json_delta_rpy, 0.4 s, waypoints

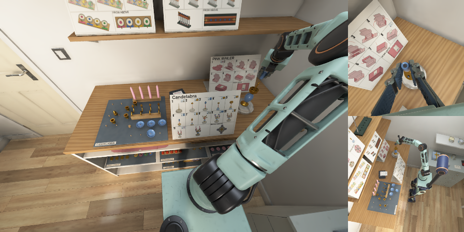R 562 -498 300, 42 -40 -82, -68 -73 1, 20. Base. Head -7 53. Camera -6 126 714, 60 -7 -80, -11 -99 0

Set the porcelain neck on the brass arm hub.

{"arm": {"position": {"x": -5.0, "y": 0.1, "z": -28.6}, "rotation": {"roll": 0.0, "pitch": 0.4, "yaw": 0.0}, "grip": 0.07}, "base": {"forward": 0.0, "left": -0.2, "turn_left": 0.0}}
